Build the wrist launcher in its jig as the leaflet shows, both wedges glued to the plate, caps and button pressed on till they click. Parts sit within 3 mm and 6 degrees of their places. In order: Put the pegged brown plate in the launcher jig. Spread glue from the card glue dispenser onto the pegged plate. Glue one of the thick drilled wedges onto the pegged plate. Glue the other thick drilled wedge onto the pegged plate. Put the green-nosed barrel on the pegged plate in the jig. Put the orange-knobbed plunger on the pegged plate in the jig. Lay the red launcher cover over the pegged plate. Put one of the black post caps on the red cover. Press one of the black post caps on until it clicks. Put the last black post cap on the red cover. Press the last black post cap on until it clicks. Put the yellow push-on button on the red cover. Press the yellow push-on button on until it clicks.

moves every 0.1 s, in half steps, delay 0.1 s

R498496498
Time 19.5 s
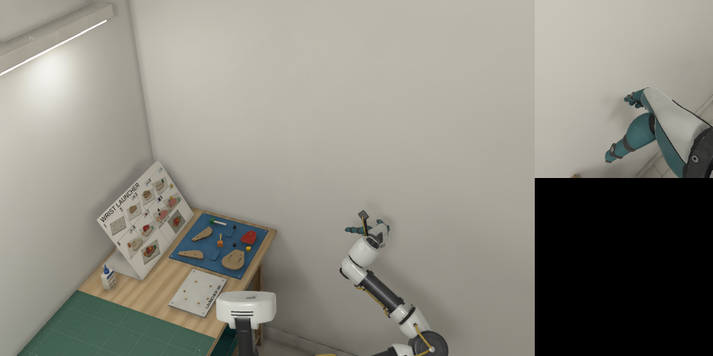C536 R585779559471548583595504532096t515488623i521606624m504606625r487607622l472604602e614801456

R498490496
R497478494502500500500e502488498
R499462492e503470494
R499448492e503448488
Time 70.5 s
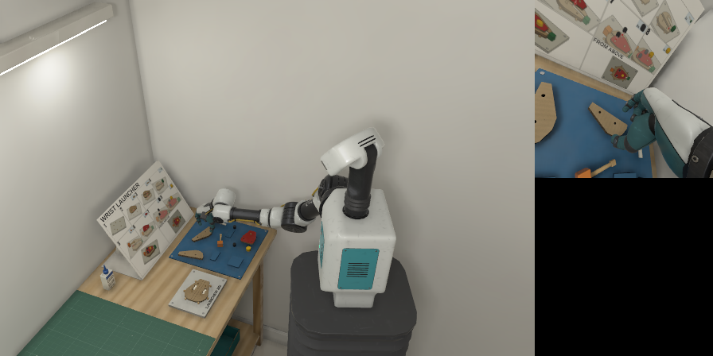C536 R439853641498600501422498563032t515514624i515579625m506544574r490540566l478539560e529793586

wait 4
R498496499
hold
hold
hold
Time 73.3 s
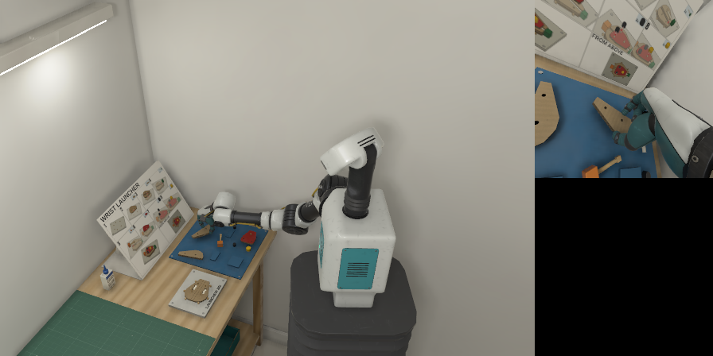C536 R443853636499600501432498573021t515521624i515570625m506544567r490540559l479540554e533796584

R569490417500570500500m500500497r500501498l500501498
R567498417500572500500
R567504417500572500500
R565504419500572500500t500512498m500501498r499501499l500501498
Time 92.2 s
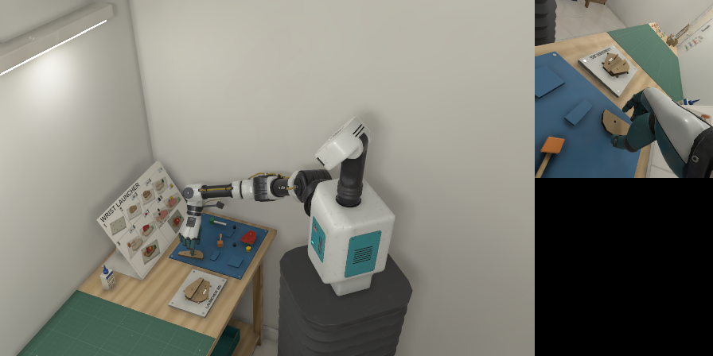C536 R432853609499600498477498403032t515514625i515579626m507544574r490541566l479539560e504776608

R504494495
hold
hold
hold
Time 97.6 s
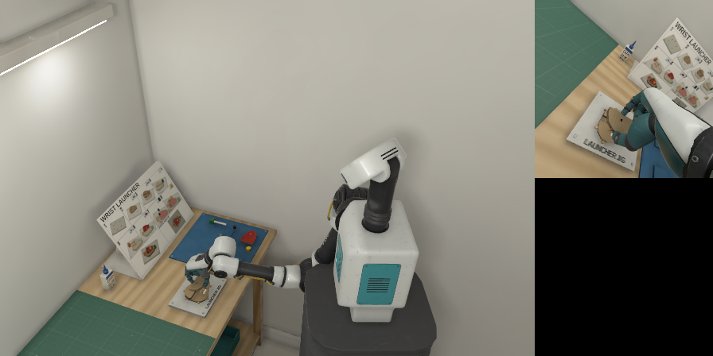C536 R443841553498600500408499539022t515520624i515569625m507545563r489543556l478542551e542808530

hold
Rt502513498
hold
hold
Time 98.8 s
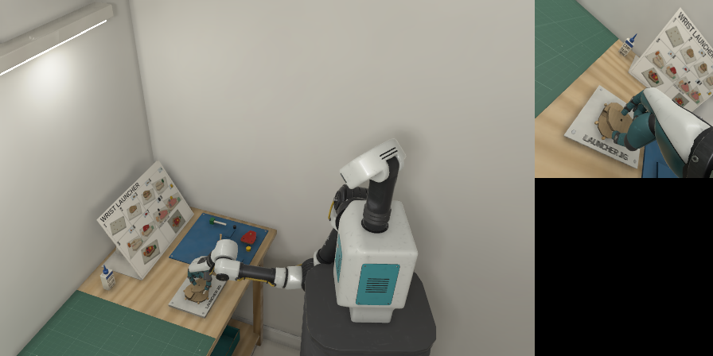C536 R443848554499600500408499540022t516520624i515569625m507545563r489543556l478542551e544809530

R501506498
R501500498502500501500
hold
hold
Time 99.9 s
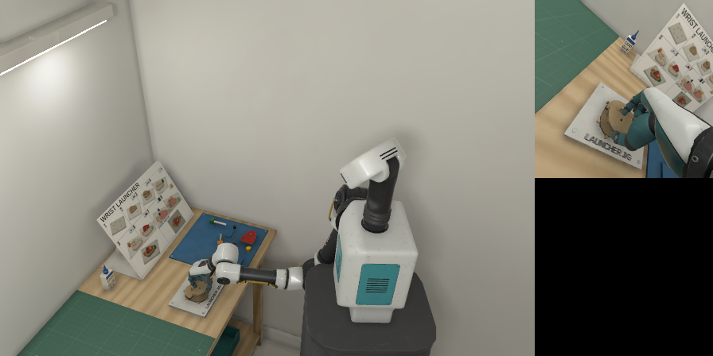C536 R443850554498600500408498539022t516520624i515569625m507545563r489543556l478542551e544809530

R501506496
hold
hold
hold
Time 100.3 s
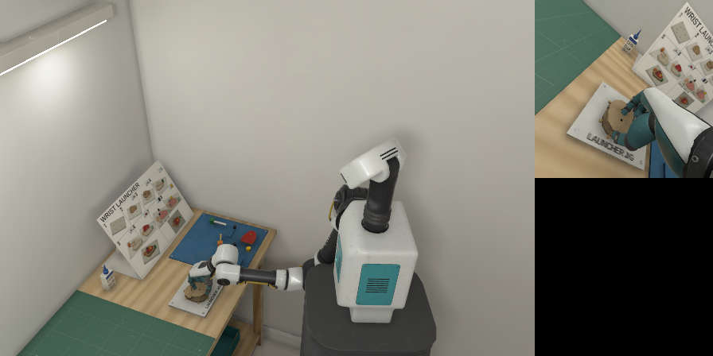C536 R443851554499600499408499539022t516520624i515569625m507545563r489543556l478542551e544809530

R503504500
R503506500
hold
hold
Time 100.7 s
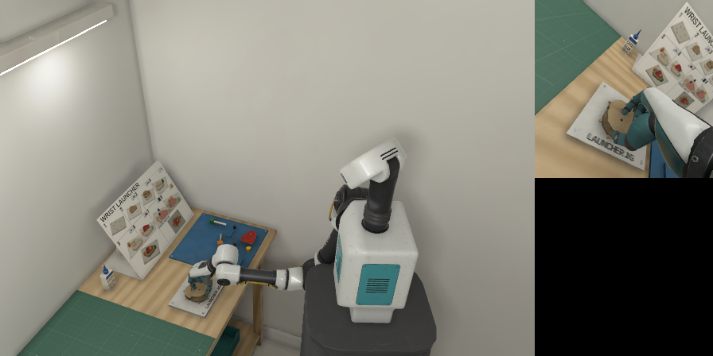C536 R443852554498600499408499539022t516520624i516569625m507545563r489543556l478542551e544809530

hold
R503498500498500499500t500512498
R503492500496500499500
R504492501493502499500
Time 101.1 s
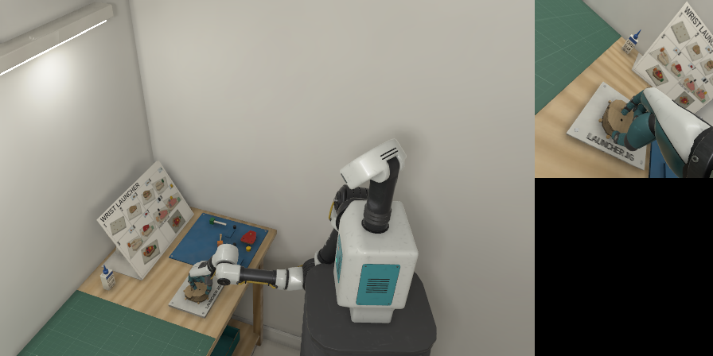C536 R443851554499600498408500539022t516520624i515569625m507545563r489543556l478542551e544809531

R503494503492502501500
R502494501
hold
hold
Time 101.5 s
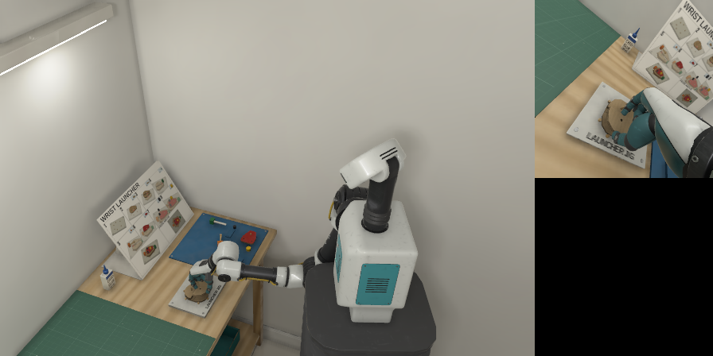C536 R443851554498600494408501540022t516520624i516569625m507545563r489543556l478542551e545809532

hold
R500500497
R501504498
R501506498
R501506498
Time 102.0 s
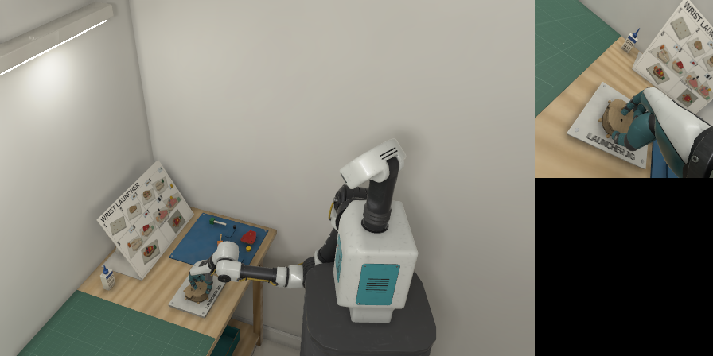C536 R443851554498600494408501540022t516520624i516569625m507545563r489543556l478542551e545809532

R501506498
hold
hold
R503498500
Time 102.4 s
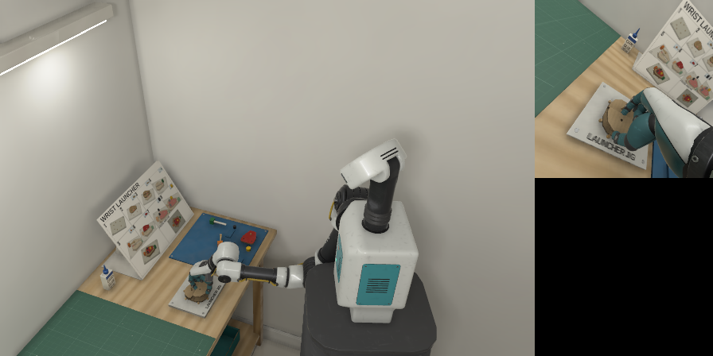C536 R443852554498600494408500540022t516520624i516569625m507545563r489543556l478542551e545809532

R503492500
R501492498503500497500
R498492499504500498500
hold
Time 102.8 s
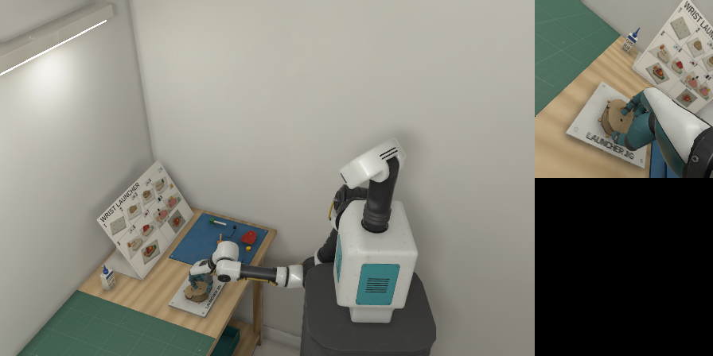C536 R443851555499600496408501540022t516520624i516569625m507545563r489543556l478542551e544809532

R501496498503500500500
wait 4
R501498498
hold
hold
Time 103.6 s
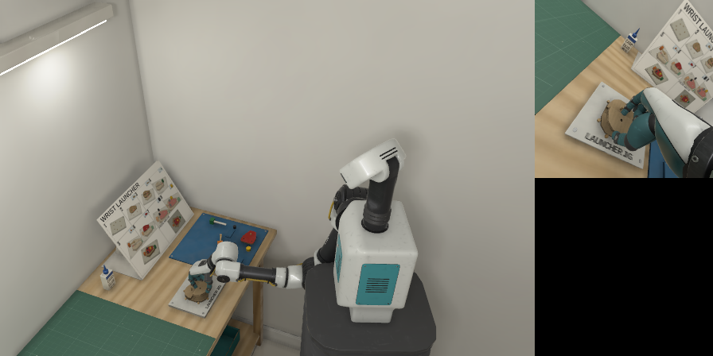C536 R443851555499600497408501540022t516520624i516569625m507545563r489543556l478542551e544809532

R501502498
R501504498
R501506498
R501504498
R501502498
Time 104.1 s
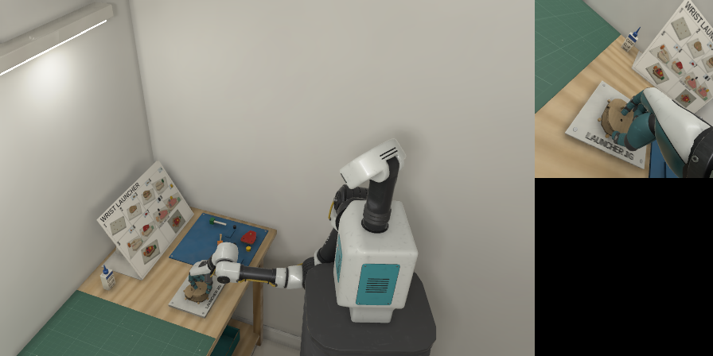C536 R443852555499600497408501540022t516520624i516569625m507545563r489543556l478542551e544809532

hold
hold
hold
R501506498
R501514498
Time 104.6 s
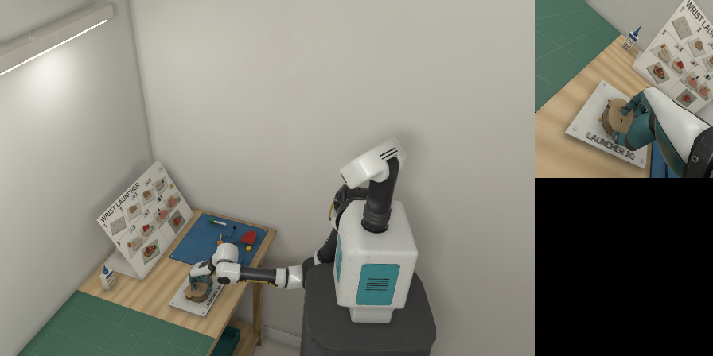C536 R443853555499600497408501540022t516520624i516569625m507545563r489543556l478542551e544809532

R501516498
R500512497t500510499i501492499
Rt500503500i500497500
R503498497t500499500i500501500
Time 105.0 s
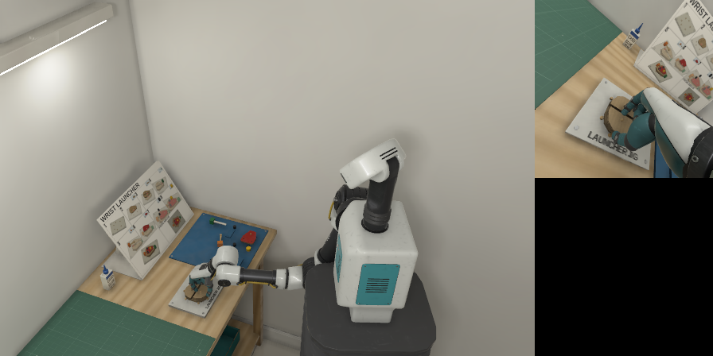C536 R443856555499600497408501540023t516520625i516569625m507545563r489543556l478542551e544809531

Rt500497500i500503500
R503496497t500496500i500504500
hold
Rt500499500i500503500
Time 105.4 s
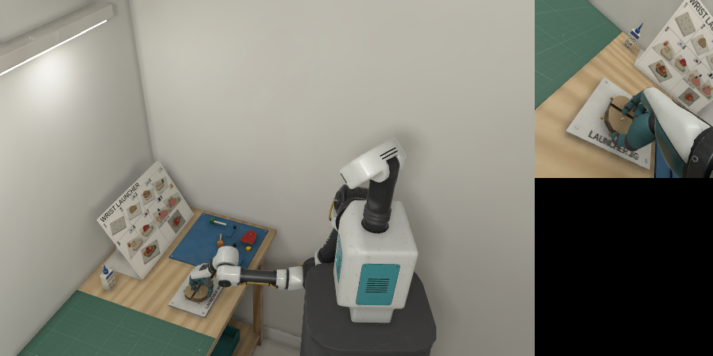C536 R443856555499600497408501540026t516517625i515571625m507545563r489543556l478542551e545809531

hold
Ri500503500
hold
Ri500503500
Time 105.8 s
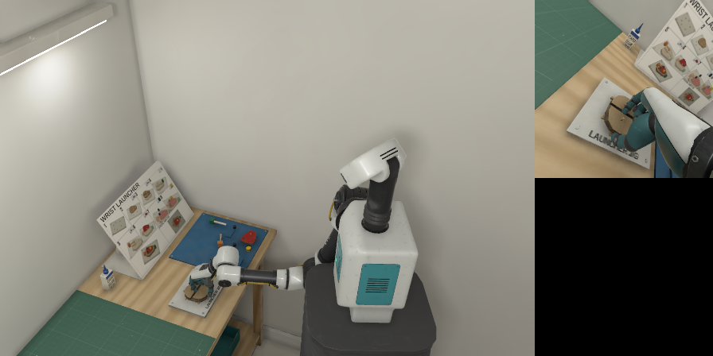C536 R444856554499600497408501540028t516516625i516573625m507545563r489543556l478542551e545809531

hold
Ri500503500
R500482500
R500454500i499504501
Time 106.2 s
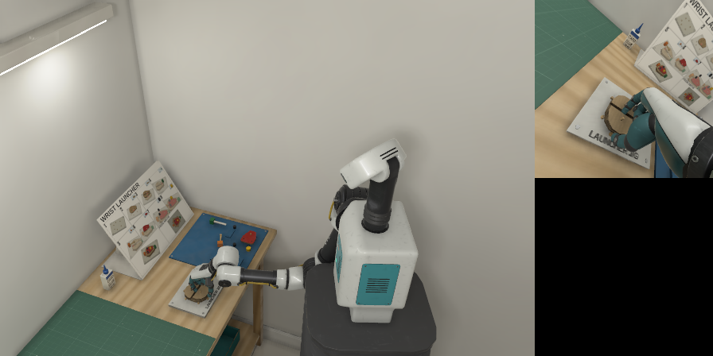C536 R444856554499600497408501540028t516516625i516573625m507545563r489543556l478542551e545809531

R496440505t499503499i499500500m499498511r501498510l501497509
R488444516503498500500t500508499i500494500m500498510r501498509l501497508
R485480527504496498500t499502500i500499500m500500509r500499508l501498507
R482526530504496498500t500505500i501495500m500501502r500500502l500500501
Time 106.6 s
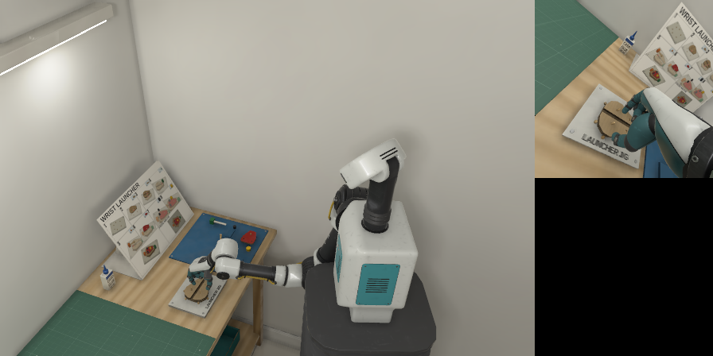C536 R442846557499600498408500539022t515521624i515573625m506543572r490540564l479539558e542808534

R486550525t500501500i500499500m500500502r500500501l500500501
R492540512t500505499i500494499m500500499r500500499l500501499
R497522503502500501500t500499500i500501500m500500501r500500501l500500501
R501514498i500502500
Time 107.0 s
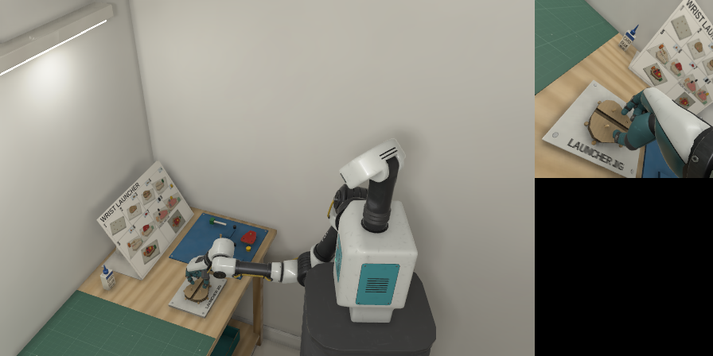C536 R440853561500600499407501538019t515523624i515571625m506543574r490541565l479539559e540807537

R503508497
hold
Ri499501501
Rt500498501
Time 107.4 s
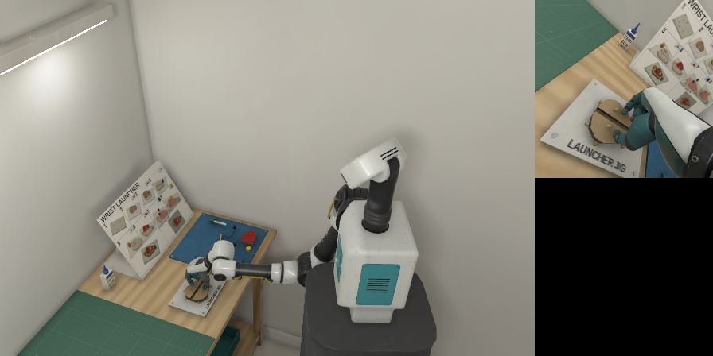C536 R439855561499600500407500537020t515522624i515571625m506544574r490541566l479539560e540807536

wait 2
Ri499503500
Rt500498500
Rt500497500
Ri500502500
hold
R504500498t500499500i501500500
R504480498t501504499i501495499m500500499r500500499l500500499
R501456498t501509498i501490498m500500497r500500497l501500497
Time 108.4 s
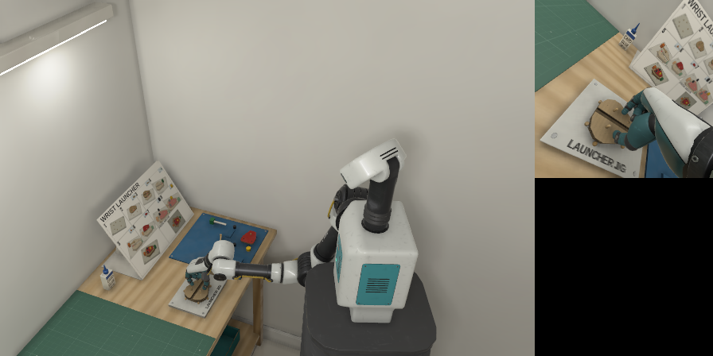C536 R440855561500600499407500538021t515522624i515573625m506544574r490541566l479539560e540807536

R500444497t501511498i501489498
R501452498t500508499m500500497r500500497l501501497
R501472498t499494502i499506502m500500502r500500502l500500502
Rr500500502l500500502
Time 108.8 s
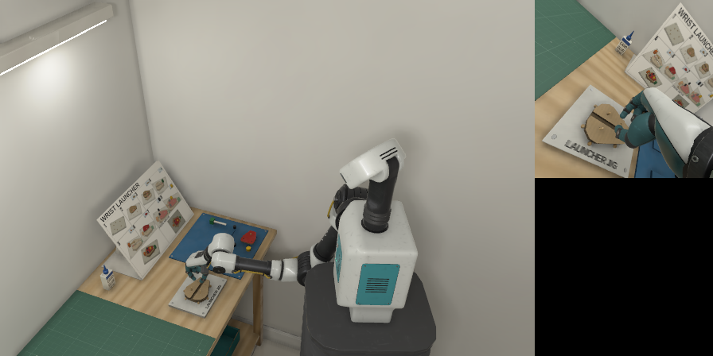C536 R440846562500600500407500538005t516532622i516561623m507544571r490540563l479539557e540807537

R501496498
Rr500500501l500500501
hold
B502496500
B508486500
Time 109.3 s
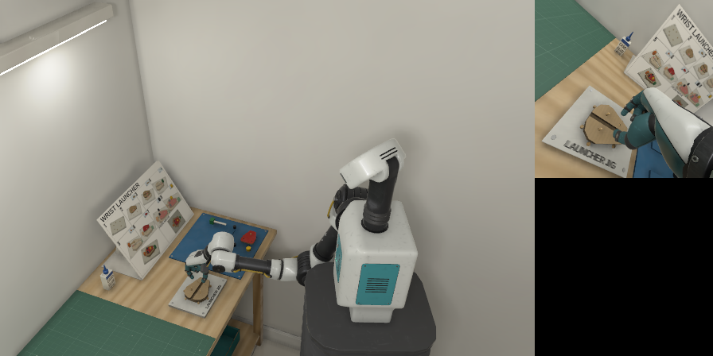C536 R440845562500600500407500538018t515524625i515570626m507544574r490540566l479539559e540807537

B516473499
B522462498
B524458499
B522462499
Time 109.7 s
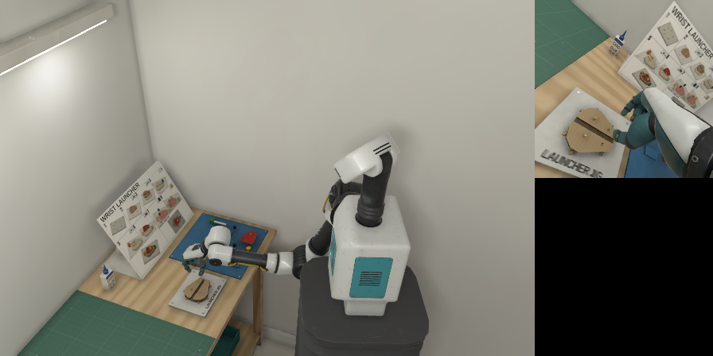C536 R435845572500600500407500538018t515523625i515570626m507544574r490540566l479539560e534807548

B516472499
B508487499
hold
hold
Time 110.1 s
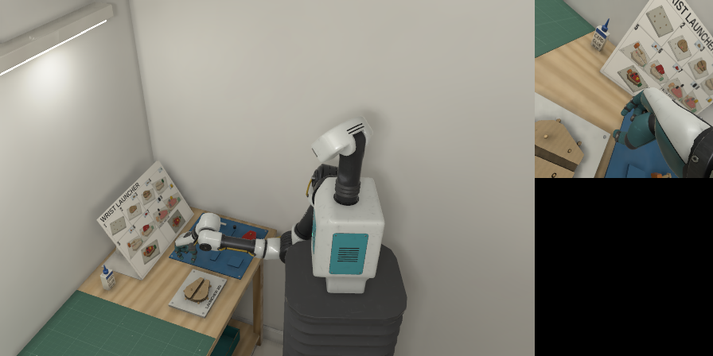C536 R427846587500600499408501538018t515523625i515570626m507544574r490540566l479539560e528808559

hold
hold
hold
hold
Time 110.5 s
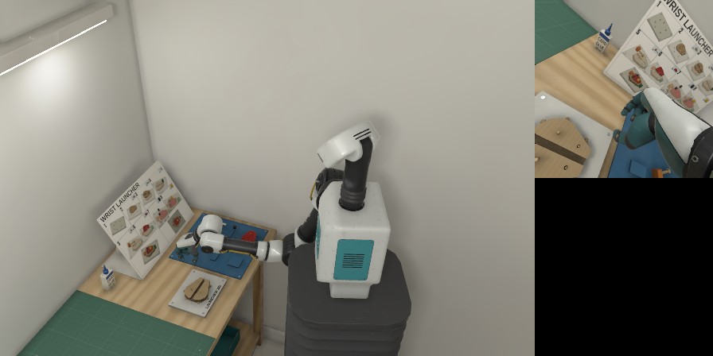C536 R428845584500600500408500538018t515523625i515570626m507544574r490540566l479539560e528807560

hold
hold
hold
hold
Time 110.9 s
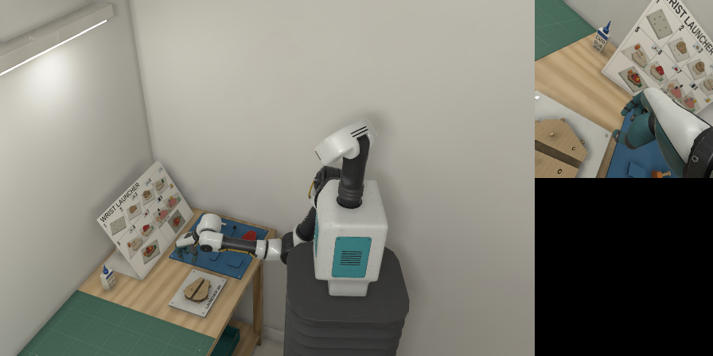C536 R427846586500600499408500538018t515523625i515570626m507544574r490540566l479539560e528807560

R506498521499512502500
R511498546497528503500
R517498572495546506500
R521500592492558506500
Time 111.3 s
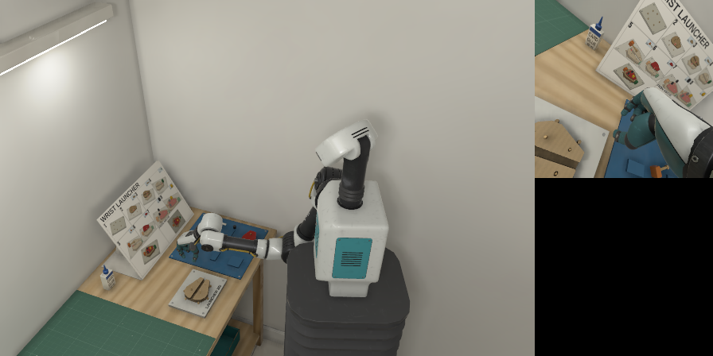C536 R428845590499600499411500546018t515523625i515570626m507544574r490540566l479539560e529807562

R525500606492566509500
R527498607492568509500
R527498607494570510500
R524498605495570509500
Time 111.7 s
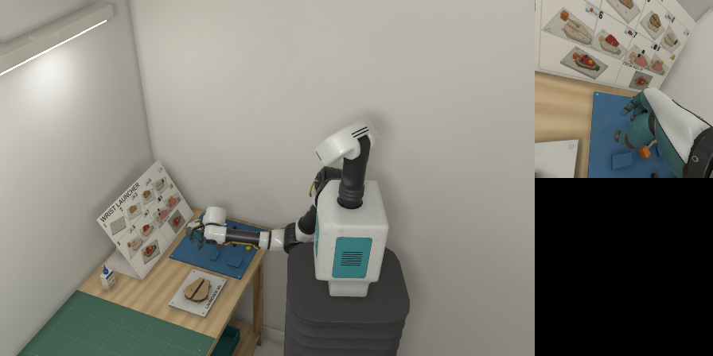C536 R434846613491599495444499583018t515523625i515570626m507544574r490540566l479539560e531805576

R524500605497568510500
R524500605498568511500
R525498603500568513500
R523498602501566511500
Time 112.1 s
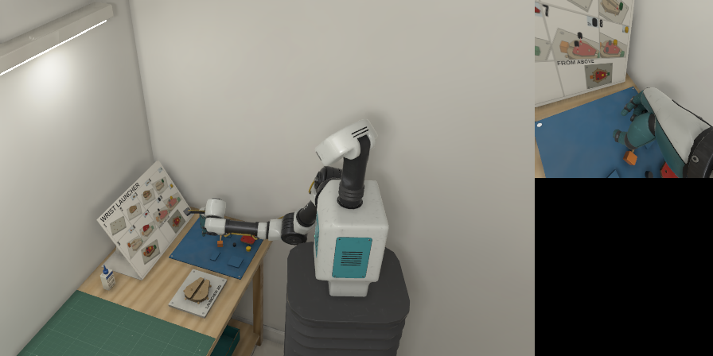C536 R438847632482598498484499599018t515523625i515570626m507544574r490540566l479539560e528802582

R523498590499560510500
R520500575501550508500
R512508547500532506500
R506516521500516503500
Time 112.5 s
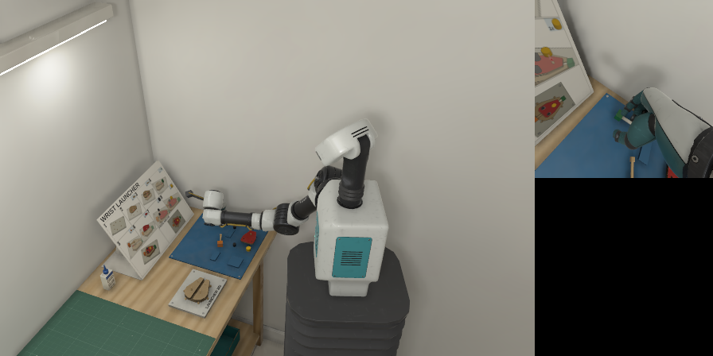C536 R443848653476597507529500596018t515523625i515570626m507544574r490540566l479539560e520795589

R505512504
hold
R503498497
hold
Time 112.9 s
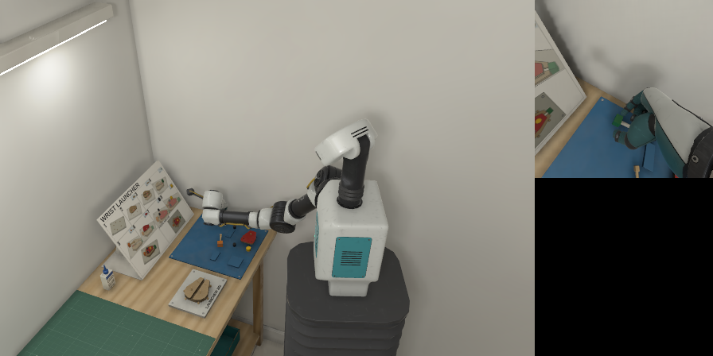C536 R444850654475597508533500594018t515523625i515570626m507544574r490540566l479539560e519795588

hold
hold
R503508508501504498500
R506522521501506498500
R506532521
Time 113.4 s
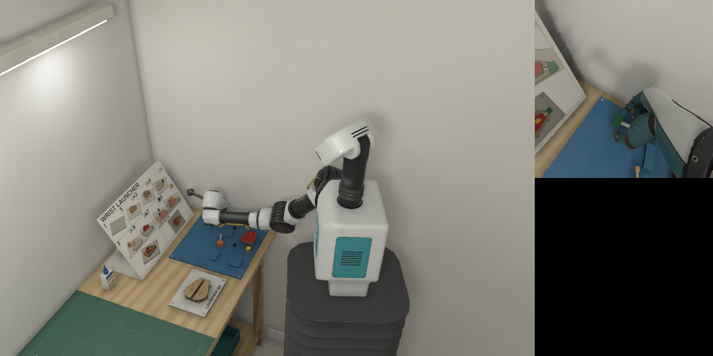C536 R444851655476597509533500594018t515523625i515570626m507544574r490540566l479539560e518794588

R504532514502504501500
R503522505
R502510501t500506500i500494500
R501502498
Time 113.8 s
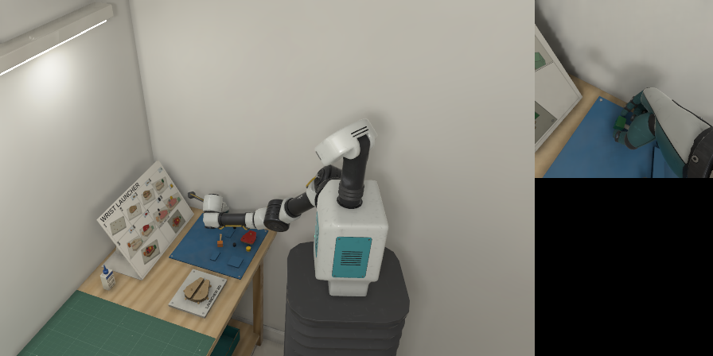C536 R445858659476597510536500593018t515523625i515570626m507544574r490540566l479539560e514792588

R503500497t500506500i500494500
Rt500505500i500494500
Rt500500499i500498500
Rt500504498i501494498
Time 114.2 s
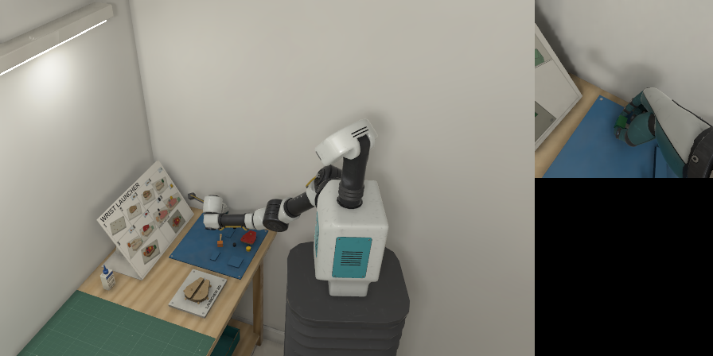C536 R445859659476597510536499593009t515529625i515564626m507544574r490540566l479539560e513792587

Rt501509497i502490496m500500497r500500497l500500498
Rt501512497i502489496l501500497
Rt501512497m500500497r500500497
Rm500500497r500500497l501501497
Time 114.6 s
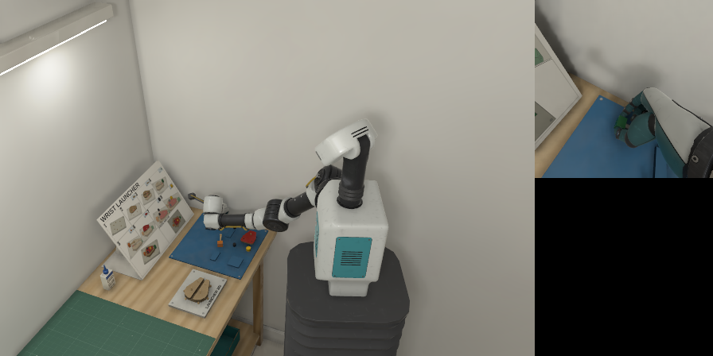C536 R445859659476597510536499593009t515529624i516561625m507544572r490540564l479539558e513792587

Rm500500497
Rm500500497r500500497l500500498
R501494498m500500497r500500497l500500498
hold
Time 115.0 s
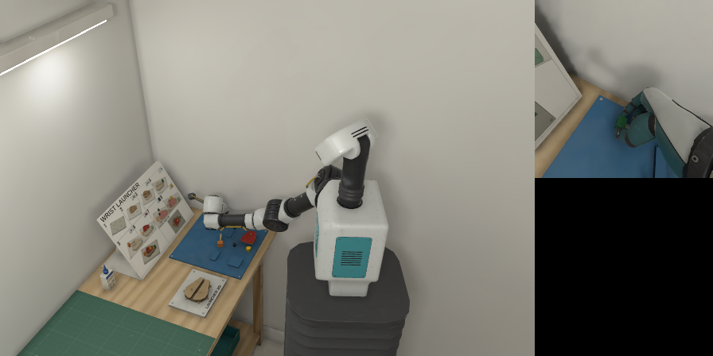C536 R445859659476597510536499593008t515529624i516562625m507544568r491540560l479539554e513792587

Rm500500497r499501497l500501498
R504494498
hold
Rm500501498r500501499l500501499
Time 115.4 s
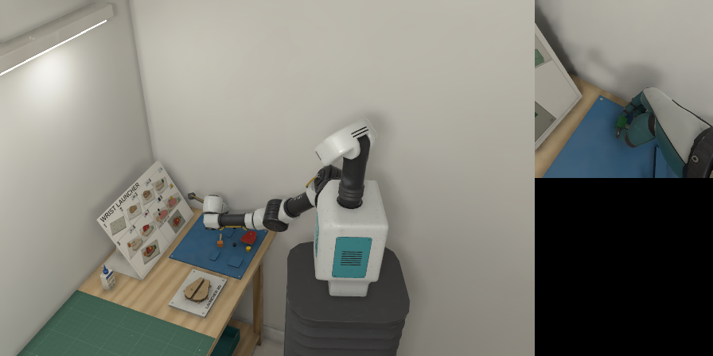C536 R445859659476597510536499593008t515529624i516562625m507544565r490541557l479540552e513792587

R503482497
R503458497
R501444498t502512497r500502499
R501448498
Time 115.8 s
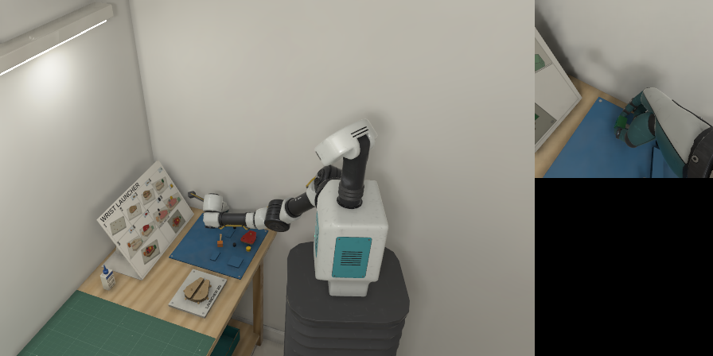C536 R445855659476597510537499593009t515529624i516562625m507545563r490542556l478541551e515792588

R503462497
R503480497
hold
hold
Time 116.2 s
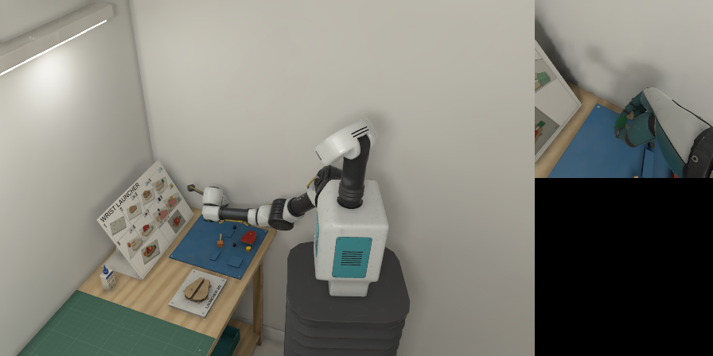C536 R445848659476597510536499593009t516530624i516562625m507545563r490543556l478541551e518793590

hold
hold
B498503500
B493512501
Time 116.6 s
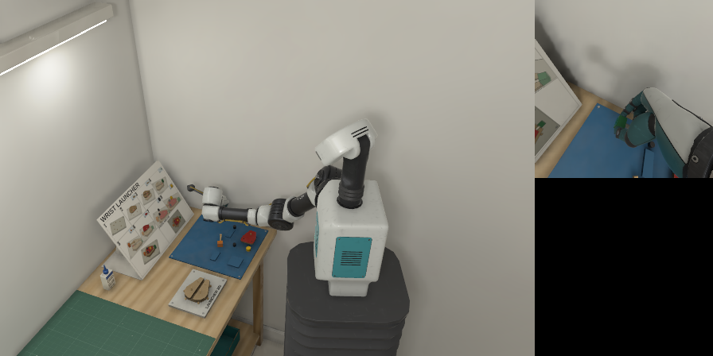C536 R445848658476597510536499593009t516530624i516562625m507545563r490543556l478541551e518793590

B487524501
B482534501
B479539502
B480537502
